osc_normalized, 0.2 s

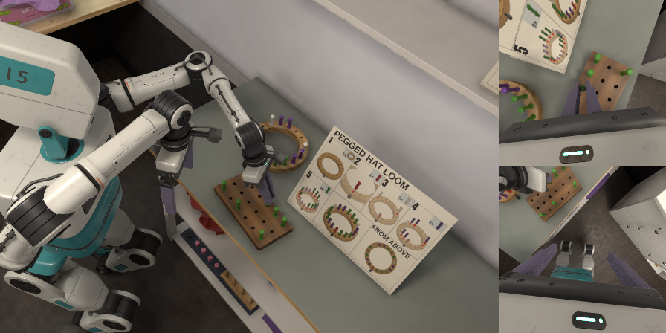R 372 -25 316, 0 0 -100, 0 -100 0, 128. L 590 161 72, 34 -7 -94, -19 -98 0, 14. Base. Camera 590 -592 1178, -6 61 -79, 98 19 8

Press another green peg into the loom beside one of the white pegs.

[0.000, 0.000, 0.000, 0.000, 0.000, 0.000, -1.00, 0.008, 0.011, 0.231, 0.000, 0.000, 0.000, 0.99, 0.000, 0.000, 0.000]
